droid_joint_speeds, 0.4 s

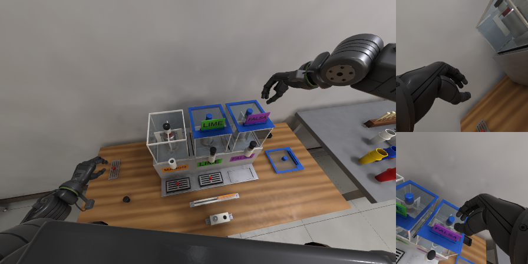R joints 122 64 -112 118 84 -54 51, 511 -197 485, 1 21 -98, 98 18 5, 12, tips 12 27 104, 20 52 105, 6 52 105, -9 34 55, -18 33 50. L joints -62 38 30 123 -21 0 68, 330 420 237, 57 0 -82, -82 0 -57, 16, tips 13 -25 105, 20 -54 105, 5 -53 105, -8 -34 56, -18 -33 50. Torso joints 833. Base. Head 5 52. Camera 127 6 771, 62 5 -79, 8 -100 0

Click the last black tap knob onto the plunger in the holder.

[0.00, 0.03, 0.00, 0.01, 0.00, 0.00, -0.02, 0.85, 0.000, 0.000, 0.000, 0.000, 0.000, 0.000, 0.000, 0.000, 0.000, 0.000, 0.000, 0.000, 0.000, 0.000, 0.000, -0.01, -0.01, 0.00, 0.02, -0.01, -0.02, -0.01, 0.80, 0.000, 0.000, 0.000, 0.000, 0.000, 0.000, 0.000, 0.000, 0.000, 0.000, 0.000, 0.000, 0.000, 0.000, 0.000, 0.000, -0.005, -0.049, 0.142, 0.00, 0.00]
